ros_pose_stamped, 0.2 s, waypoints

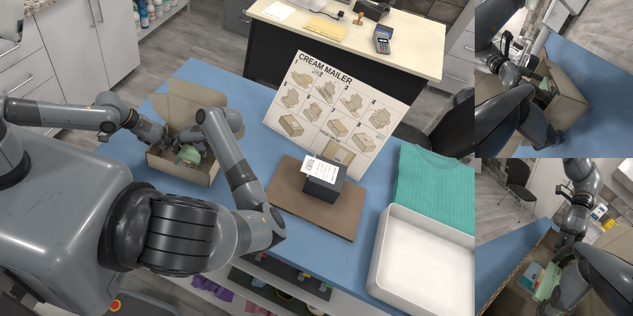R 532 -49 911, 0 2 -100, 3 100 2, 76, tips 17 -2 123, 28 91 125, 6 90 125, -16 90 121. L 531 66 901, 36 -5 -93, -2 100 -6, 34, tips 17 -21 124, 26 -72 125, 6 -70 124, -13 -40 66. Base. Camera -105 -315 1767, 62 10 -78, 31 -94 12
right_pose: {position: {x: 0.5325, y: -0.0486, z: 0.9111}, orientation: {x: -0.017, y: -1.000, z: -0.011, w: 0.002}}
right_gripper: {position: 0.0762}
right_thumb: {thumb_x: 0.0167, thumb_y: -0.0023, thumb_z: 0.1232}
right_index: {index_x: 0.0276, index_y: 0.0907, index_z: 0.1248}
right_middle: {middle_x: 0.0056, middle_y: 0.0901, middle_z: 0.1254}
right_ring: {ring_x: -0.0164, ring_y: 0.0898, ring_z: 0.1207}
left_pose: {position: {x: 0.5312, y: 0.0657, z: 0.9014}, orientation: {x: -0.017, y: 0.983, z: -0.027, w: 0.182}}
left_gripper: {position: 0.0336}
left_thumb: {thumb_x: 0.0168, thumb_y: -0.0211, thumb_z: 0.1237}
left_index: {index_x: 0.0258, index_y: -0.0721, index_z: 0.1248}
left_middle: {middle_x: 0.0056, middle_y: -0.0703, middle_z: 0.1241}
left_ring: {ring_x: -0.0131, ring_y: -0.0405, ring_z: 0.0663}
base: {forward: 0.0000, left: 0.0000, turn_left: 0.000}

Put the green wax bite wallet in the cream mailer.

right_pose: {position: {x: 0.5288, y: -0.0459, z: 0.9061}, orientation: {x: -0.009, y: -1.000, z: -0.005, w: 0.003}}
right_gripper: {position: 0.0790}
right_thumb: {thumb_x: 0.0168, thumb_y: -0.0025, thumb_z: 0.1232}
right_index: {index_x: 0.0276, index_y: 0.0921, index_z: 0.1249}
right_middle: {middle_x: 0.0056, middle_y: 0.0924, middle_z: 0.1248}
right_ring: {ring_x: -0.0165, ring_y: 0.0924, ring_z: 0.1207}
left_pose: {position: {x: 0.5296, y: 0.0635, z: 0.8945}, orientation: {x: -0.020, y: 0.984, z: -0.024, w: 0.174}}
left_gripper: {position: 0.0377}
left_thumb: {thumb_x: 0.0167, thumb_y: -0.0206, thumb_z: 0.1231}
left_index: {index_x: 0.0254, index_y: -0.0716, index_z: 0.1248}
left_middle: {middle_x: 0.0056, middle_y: -0.0795, middle_z: 0.1248}
left_ring: {ring_x: -0.0132, ring_y: -0.0398, ring_z: 0.0696}
base: {forward: -0.0001, left: 0.0000, turn_left: 0.000}
